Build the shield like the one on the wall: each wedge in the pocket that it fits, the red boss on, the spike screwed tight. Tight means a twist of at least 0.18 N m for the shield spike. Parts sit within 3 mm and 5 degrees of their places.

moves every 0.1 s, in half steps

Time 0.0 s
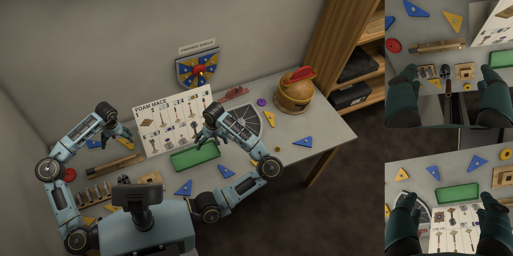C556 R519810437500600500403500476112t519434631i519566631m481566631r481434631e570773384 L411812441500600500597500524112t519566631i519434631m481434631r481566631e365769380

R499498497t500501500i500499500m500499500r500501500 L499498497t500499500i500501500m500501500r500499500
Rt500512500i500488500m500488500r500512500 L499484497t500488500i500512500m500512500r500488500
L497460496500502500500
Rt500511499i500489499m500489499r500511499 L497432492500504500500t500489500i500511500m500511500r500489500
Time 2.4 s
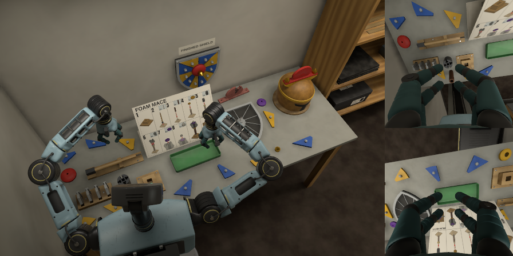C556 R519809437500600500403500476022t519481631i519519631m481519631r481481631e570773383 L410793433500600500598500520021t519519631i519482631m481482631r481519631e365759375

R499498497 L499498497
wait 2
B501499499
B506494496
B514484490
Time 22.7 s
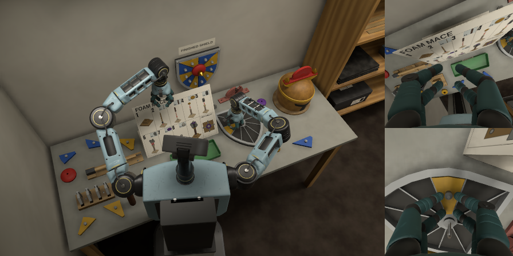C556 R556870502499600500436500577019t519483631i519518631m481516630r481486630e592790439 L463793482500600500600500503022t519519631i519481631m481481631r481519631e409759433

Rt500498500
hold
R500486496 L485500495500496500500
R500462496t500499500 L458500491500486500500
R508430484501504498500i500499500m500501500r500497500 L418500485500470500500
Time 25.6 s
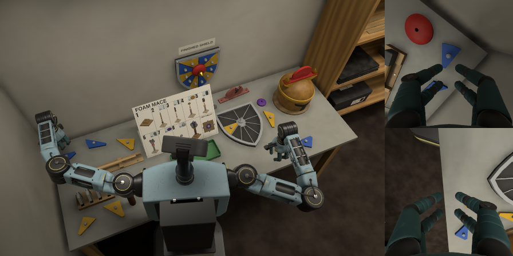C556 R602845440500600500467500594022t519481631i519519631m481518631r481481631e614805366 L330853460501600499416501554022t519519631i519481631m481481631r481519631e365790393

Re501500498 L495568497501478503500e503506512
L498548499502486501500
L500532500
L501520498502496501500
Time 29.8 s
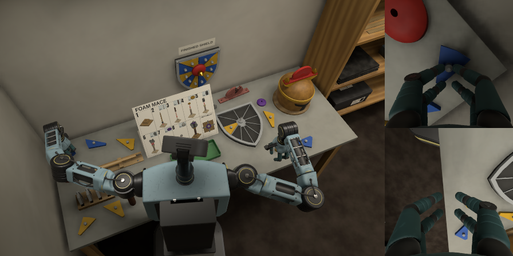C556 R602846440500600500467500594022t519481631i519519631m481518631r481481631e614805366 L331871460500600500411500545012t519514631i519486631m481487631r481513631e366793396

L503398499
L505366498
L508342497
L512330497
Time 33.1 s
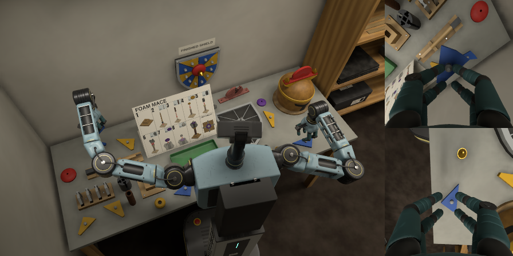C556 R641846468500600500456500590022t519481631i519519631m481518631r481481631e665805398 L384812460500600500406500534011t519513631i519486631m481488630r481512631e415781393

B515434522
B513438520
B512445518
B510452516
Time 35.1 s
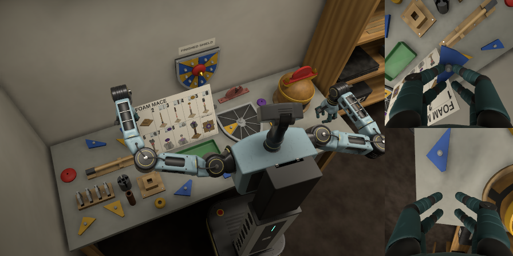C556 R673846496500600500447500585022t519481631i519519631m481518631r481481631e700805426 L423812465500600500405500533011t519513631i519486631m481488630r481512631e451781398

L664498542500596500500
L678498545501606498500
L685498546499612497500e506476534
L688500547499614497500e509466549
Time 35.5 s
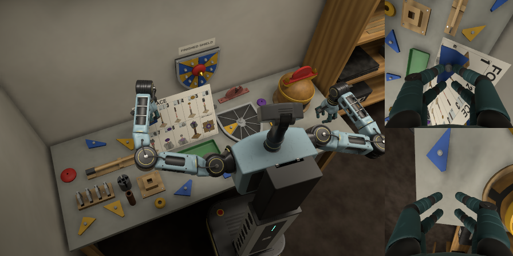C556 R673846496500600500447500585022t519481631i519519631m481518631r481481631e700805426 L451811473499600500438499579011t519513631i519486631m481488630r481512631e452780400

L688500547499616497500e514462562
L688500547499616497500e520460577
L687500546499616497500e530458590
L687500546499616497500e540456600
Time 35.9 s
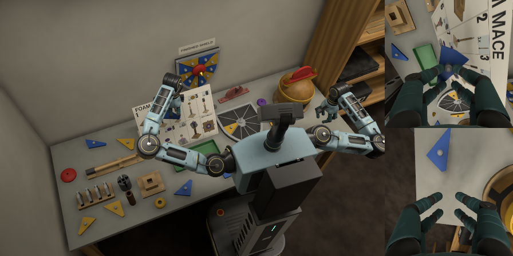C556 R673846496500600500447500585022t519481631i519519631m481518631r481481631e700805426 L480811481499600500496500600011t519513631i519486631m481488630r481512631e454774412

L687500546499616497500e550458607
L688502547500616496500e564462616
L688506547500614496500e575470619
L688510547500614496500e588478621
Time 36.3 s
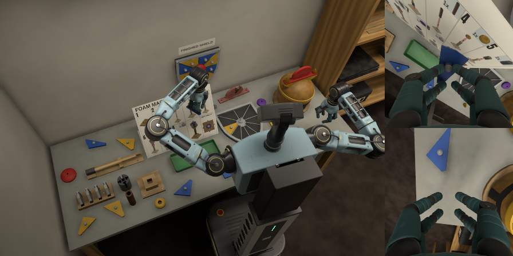C556 R673846496500600500447500585022t519481631i519519631m481518631r481481631e700805426 L508812490499600499555501584011t519513631i519486631m481488630r481512631e463767430

L687516546502614496500e603488622
L687522546502616496500e613498615
L685532546502616496500e624506607
L683542545502616496500e633520601
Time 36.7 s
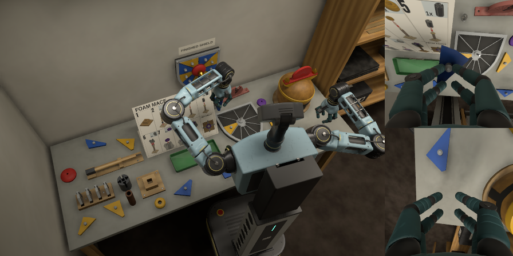C556 R673846496500600500447500585022t519481631i519519631m481518631r481481631e700805426 L533814497499600499590501544011t519513631i519486631m481488630r481512631e480766448

L679556543502616496500
L673570542502616496500
L661590539502616496500
L647608536502614496500
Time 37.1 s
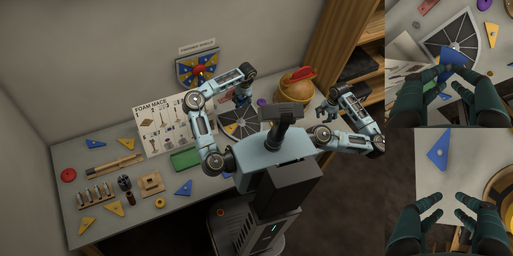C556 R673846496500600500447500585022t519481631i519519631m481518631r481481631e700804426 L561823505499600499599501483011t519513631i519486631m481488630r481512631e502772462

L620622527502606496500
L592628521504596497500
L558620513504578497500
L535608506503562499500
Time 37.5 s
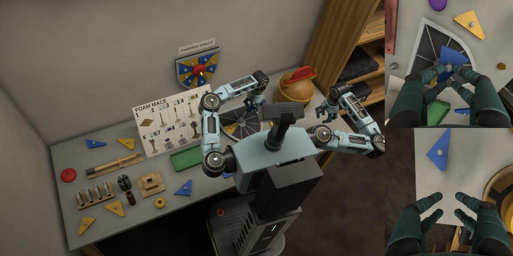C556 R673846496500600500447500585022t519481631i519519631m481518631r481481631e700804426 L580844510499600499571500429011t519513631i519486631m481488630r481512631e518783467

L516586503503542499500
L507568499503528499500
L503546499
L501530498501508498500
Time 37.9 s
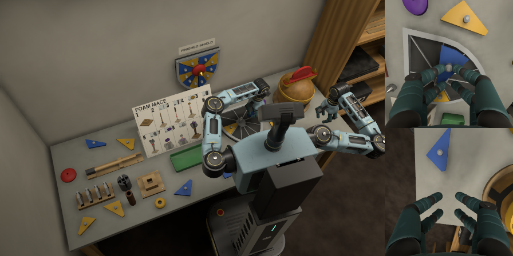C556 R673846496500600500447500585022t519481631i519519631m481518631r481481631e700804426 L583856511499600500556500417011t519513631i519486631m481488630r481512631e521790467

hold
hold
hold
hold
hold
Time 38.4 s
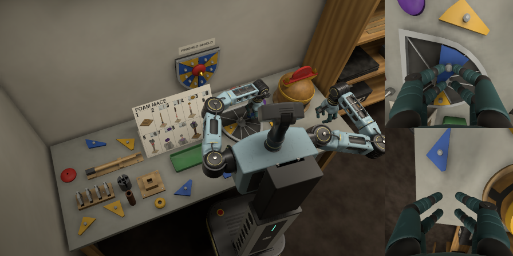C556 R673846496500600500447500585022t519481631i519519631m481518631r481481631e700804426 L583858511500600500555500416011t519513631i519486631m481488630r481512631e521791467

hold
L497500496
L495500496
hold
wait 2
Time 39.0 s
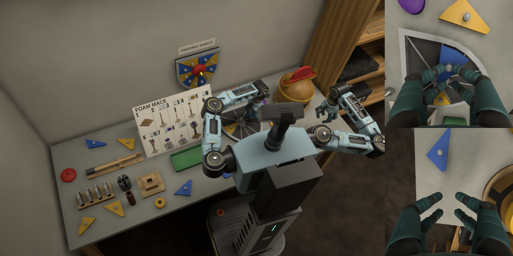C556 R673846496500600500447500585022t519481631i519519631m481518631r481481631e700804426 L582858511500600500555500416011t519513631i519486631m481488630r481512631e520791467

hold
L498514499
L498530499500502500500
L498544499
L499546497
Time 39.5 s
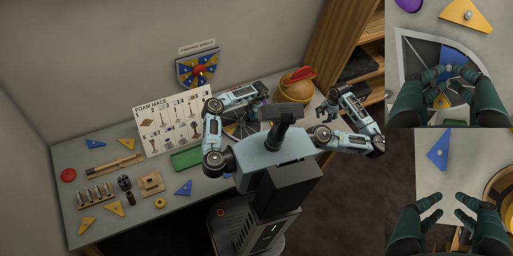C556 R673846496500600500447500585022t519481631i519519631m481518631r481481631e700804426 L582861511500600499554500416011t519513631i519486631m481488630r481512631e521793467

L497542496
L497534496
L499526497
L499520497
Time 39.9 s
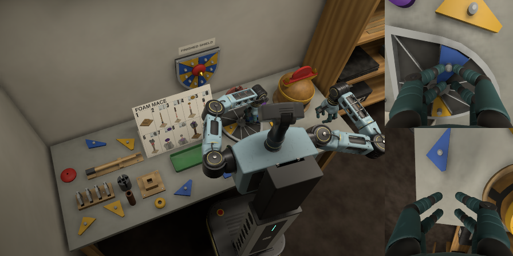C556 R673846496500600500447500585022t519481631i519519631m481518631r481481631e700804426 L582868511500600499554500416011t519513631i519486631m481488630r481512631e521796467

L499514497
L498510499
hold
hold
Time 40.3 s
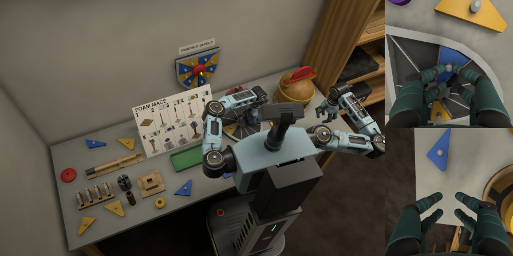C556 R673846496500600500447500585022t519481631i519519631m481518631r481481631e700804426 L582870511500600500554500416011t519513631i519486631m481488630r481512631e522797467

hold
Lt500499500
Lt500499500i500501500
Lt500501500i500499500m500499500r500501500
Lt500504500i500496500m500496500r500504500
Lt500505500i500495500r500505500
hold
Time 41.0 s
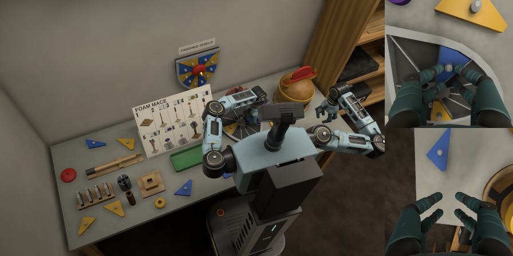C556 R673846496500600500447500585022t519481631i519519631m481518631r481481631e700804426 L582870511500600500554500416016t519516631i519484631m481485630r481515631e522797467

hold
Li500498500
L499494497t500501500i500498500
L497472496502498501500
L495440496502492501500t500501500i500501500r500501500
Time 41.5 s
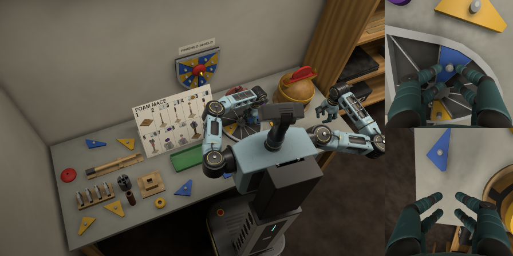C556 R673846496500600500447500585022t519481631i519519631m481518631r481481631e700804426 L582869511500600500554500416022t519518631i519480631m481484630r481517631e522797467

L486398491500478500500i500501500m500498501
L472368484500460500500r500501500
L445354471497436501500m500497501r500501500
L415360456496414503500e407410481
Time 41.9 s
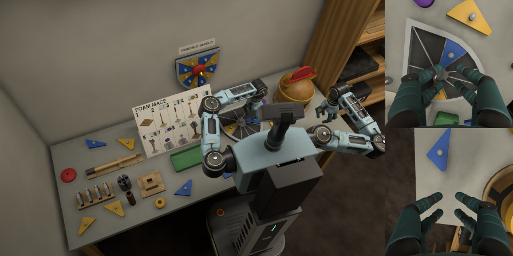C556 R673846496500600500447500585022t519481631i519519631m481518631r481481631e700804426 L579852509500600500568500427022t519519631i519481631m481483631r481518631e515787467

L383386439495398502500e380418468
L362416424494390504500e358438453
L346450414492386503500e348456437
L340474409492384503500
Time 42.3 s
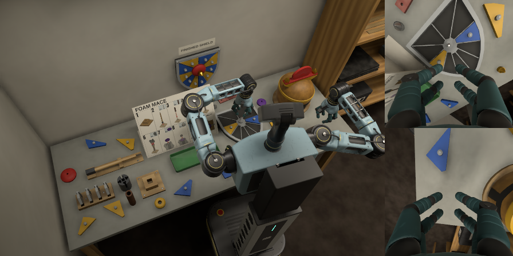C556 R673846496500600500447500585022t519481631i519519631m481518631r481481631e700805426 L560837499500600498597500474022t519519631i519481631m481481631r481519631e494776461

L338490403493382501500
L337494401493382501500
L338498399492382498500
L339498397492382498500
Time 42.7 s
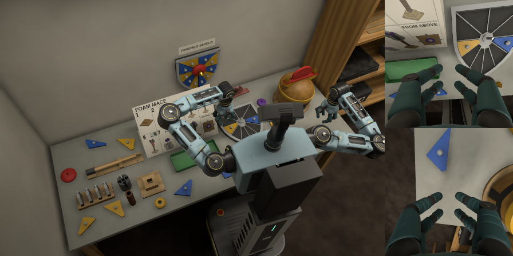C556 R673846496500600500447500585022t519481631i519519631m481518631r481481631e700805426 L535835484502600496593499536022t519519631i519481631m481481631r481519631e470774443

L339500397492382498500e386524328
L340500395493382496500e405538311
L340500395493384496500
L342500394494384495500
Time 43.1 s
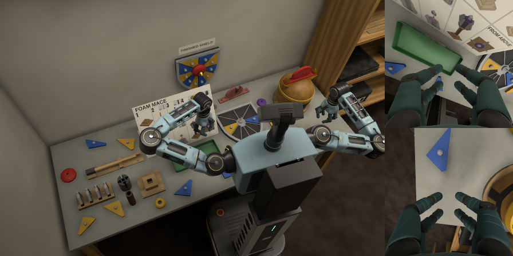C556 R673846496500600500448500585022t519481631i519519631m481518631r481481631e700805426 L513835470507600496560499580022t519519631i519481631m481481631r481519631e454779414

L343500392495384496500
L344502391495382496500
L344502391495382496500e540604304
L345502389497382496500
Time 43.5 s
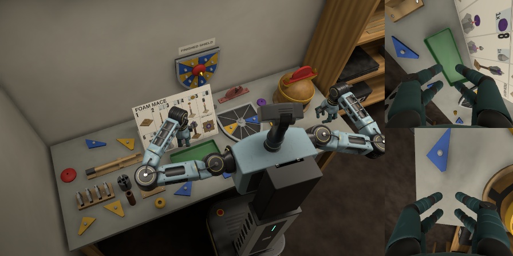C556 R673846496500600500447500585022t519481631i519519631m481518631r481481631e700804426 L489835454512599501502499600022t519519631i519481631m481481631r481519631e453794380

L348502388497384496500e576576344
L348504388497384496500e582540364
L347502385499382497500e585500377
L345500384501382498500e581480397
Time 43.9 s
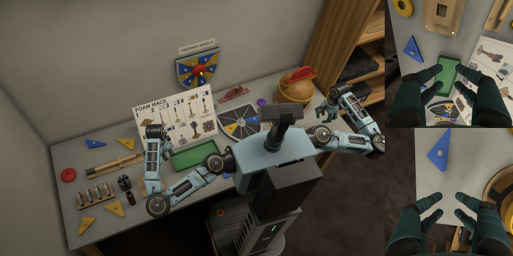C556 R673846496500600500448500585022t519481631i519519631m481518631r481481631e700804426 L463835435512599510437500577022t519519631i519481631m481481631r481519631e466803357

L345498384500382500500e573472415
L345498384502382501500
L348498383502382501500
L349500384502382501500e531496473
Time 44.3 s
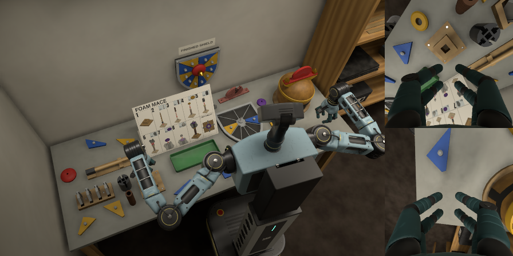C556 R673846496500600500447500585022t519481631i519519631m481518631r481481631e700804426 L442835419506598516405501532022t519519631i519481631m481481631r481519631e476800346

L350500383502382501500
L354506384504382502500
L358522384503384504500e504500497
L369544389502386505500
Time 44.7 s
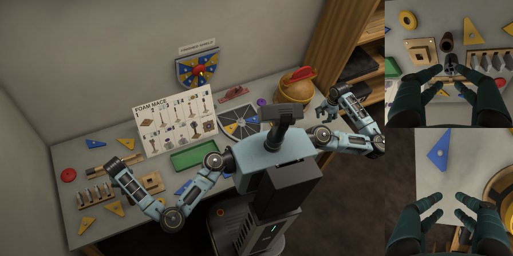C556 R673846496500600500447500585022t519481631i519519631m481518631r481481631e700804426 L416836399494598519407502463022t519519631i519481631m481481631r481519631e478799344

L394574408502398505500
L421598430500414504500
L452604457500436504500e502518501
L475600474498456504500e507524499
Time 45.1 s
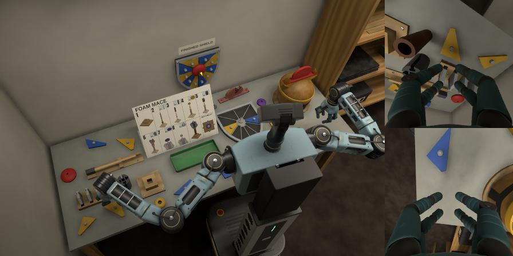C556 R673846496500600500447500585022t519481631i519519631m481518631r481481631e700804426 L402849387485598515436501423022t519519631i519481631m481481631r481519631e478801345

L490582488498472504500
L498566495499484502500
L499546497499492502500
L500530500
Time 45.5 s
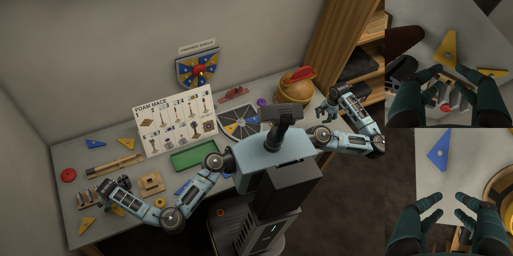C556 R673846496500600500447500585022t519481631i519519631m481518631r481481631e700805426 L400860385482598512446500416022t519519631i519481631m481481631r481519631e479804345

L500516500
hold
hold
hold
hold
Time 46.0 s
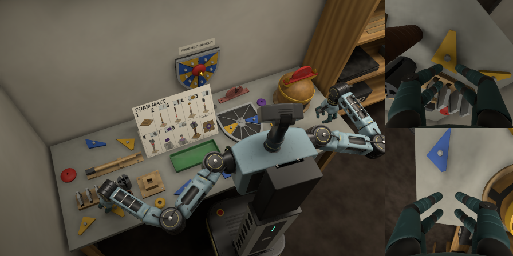C556 R673846496500600500447500585022t519481631i519519631m481518631r481481631e700805426 L400862386481598512446500416022t519519631i519481631m481481631r481519631e479804345

hold
L502500501
hold
hold
L502500501
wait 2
L500514504500496500500
L499528506
